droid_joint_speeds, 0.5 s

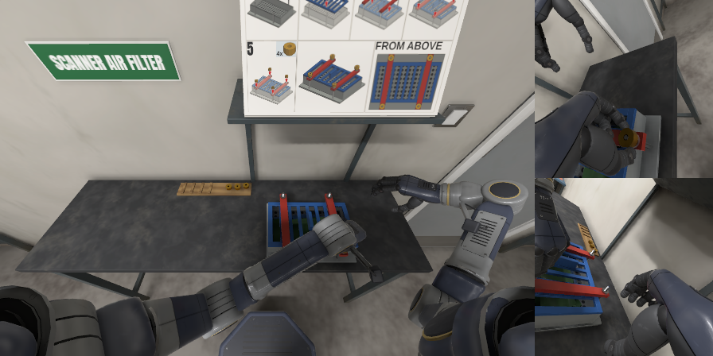R joints 62 38 -21 77 76 -106 -73, 453 -378 181, 21 31 -93, 53 76 38, 65, tips 15 7 124, 21 86 126, 4 87 125, -12 87 122, -28 89 109. L joints -50 31 -15 82 1 -76 10, 335 -242 102, 0 0 -100, -57 82 0, 13, tips 12 -27 124, 17 -67 125, 6 -45 69, -10 -42 62, -21 -41 56. Torso joints 686. Base. Head 0 49. Camera 111 -3 685, 66 0 -75, 0 -100 0

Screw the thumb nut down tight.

[0.00, 0.00, 0.00, 0.00, 0.00, 0.00, 0.00, 0.33, 0.000, 0.000, 0.000, 0.000, 0.000, 0.000, 0.000, 0.000, 0.000, 0.000, 0.000, 0.000, 0.000, 0.000, 0.000, 0.00, 0.00, 0.00, 0.00, 0.00, 0.00, 0.00, 0.82, 0.006, 0.003, 0.001, -0.006, -0.004, 0.001, 0.000, 0.002, 0.007, 0.000, 0.002, 0.003, 0.000, 0.000, 0.003, 0.000, 0.000, 0.000, 0.000, 0.00, 0.00]
